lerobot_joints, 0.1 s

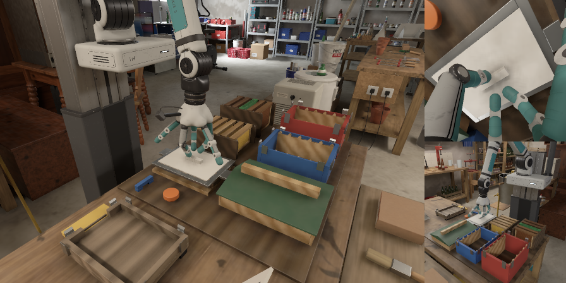R joints 19 39 121 -11 19 -93, 462 -151 81, -1 -6 -100, 9 99 -6, 25, tips 0 -23 146, 112 -36 129, 11 16 145, -11 16 145, -112 -36 129. Torso joints 806. Base. Camera 814 -729 467, -40 79 -47, 89 45 1
{"j1.pos": 18.5, "j2.pos": 39.4, "j3.pos": 121.2, "j4.pos": -11.2, "j5.pos": 19.2, "j6.pos": -92.7, "grip.pos": 16, "thumb_x.pos": 0.0, "thumb_y.pos": -23.3, "thumb_z.pos": 145.8, "index_x.pos": 112.3, "index_y.pos": -36.5, "index_z.pos": 129.5, "middle_x.pos": 11.4, "middle_y.pos": 15.7, "middle_z.pos": 145.3, "ring_x.pos": -11.4, "ring_y.pos": 15.7, "ring_z.pos": 145.3, "little_x.pos": -112.3, "little_y.pos": -36.5, "little_z.pos": 129.4, "t1.pos": 805.6, "forward.pos": 0.0, "left.pos": 0.0, "turn_left.pos": 0.0}

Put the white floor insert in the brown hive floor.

{"j1.pos": 18.2, "j2.pos": 39.6, "j3.pos": 121.4, "j4.pos": -12.1, "j5.pos": 18.4, "j6.pos": -91.4, "grip.pos": 14, "thumb_x.pos": 0.0, "thumb_y.pos": -19.3, "thumb_z.pos": 143.8, "index_x.pos": 110.3, "index_y.pos": -36.5, "index_z.pos": 131.4, "middle_x.pos": 9.4, "middle_y.pos": 12.7, "middle_z.pos": 144.3, "ring_x.pos": -9.4, "ring_y.pos": 12.7, "ring_z.pos": 144.3, "little_x.pos": -110.3, "little_y.pos": -36.5, "little_z.pos": 131.4, "t1.pos": 805.7, "forward.pos": -0.1, "left.pos": 0.2, "turn_left.pos": 0.0}
